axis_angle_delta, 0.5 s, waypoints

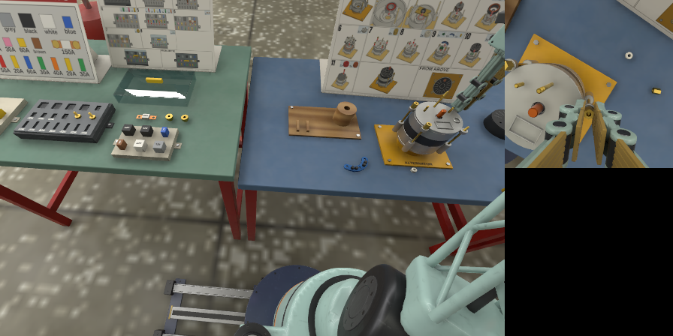R 611 -379 976, 0 0 -100, 37 -93 0, 12. Base. Camera 49 215 1443, 53 3 -85, 7 -100 0

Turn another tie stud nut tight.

position: 0.0 0.0 0.1; rotation: 0.00 0.00 -1.00 41.2; gripper: 2.2
base: 0.0 0.0 0.0
